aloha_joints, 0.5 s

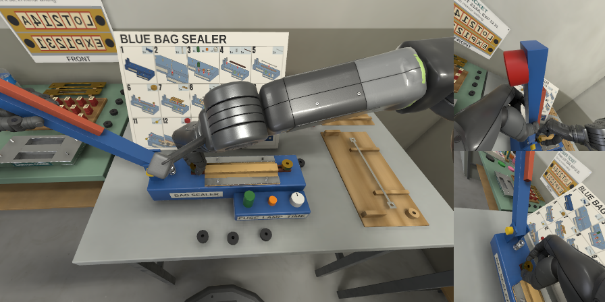R joints 118 23 -99 120 -111 62 -111, 423 47 89, 0 0 -100, 79 62 0, 8, tips 15 31 124, 15 63 126, 7 45 63, -10 42 56, -22 42 51. L joints 99 97 -85 117 163 -36 12, 432 269 243, -3 -99 -17, -100 3 0, 16, tips 15 -25 124, 15 -66 126, 6 -45 62, -10 -43 55, -22 -41 51. Torso joints 171. Base. Head -4 40. Camera 167 -3 446, 63 -6 -77, -7 -100 2
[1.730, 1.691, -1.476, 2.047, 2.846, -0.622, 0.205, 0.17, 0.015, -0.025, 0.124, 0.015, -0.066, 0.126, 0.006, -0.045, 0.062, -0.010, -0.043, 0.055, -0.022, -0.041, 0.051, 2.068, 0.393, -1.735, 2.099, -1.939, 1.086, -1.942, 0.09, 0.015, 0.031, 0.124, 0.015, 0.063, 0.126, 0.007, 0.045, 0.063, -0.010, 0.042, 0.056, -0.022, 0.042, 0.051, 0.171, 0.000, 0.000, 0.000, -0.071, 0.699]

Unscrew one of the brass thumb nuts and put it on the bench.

[1.730, 1.689, -1.475, 2.044, 2.845, -0.625, 0.206, 0.01, 0.017, -0.040, 0.121, 0.017, -0.051, 0.122, 0.006, -0.045, 0.062, -0.010, -0.043, 0.055, -0.021, -0.041, 0.051, 2.045, 0.442, -1.730, 2.084, -1.883, 0.979, -2.175, 0.00, 0.012, 0.039, 0.122, 0.018, 0.048, 0.121, 0.007, 0.045, 0.063, -0.010, 0.043, 0.056, -0.022, 0.042, 0.051, 0.171, 0.000, 0.000, 0.000, -0.070, 0.699]
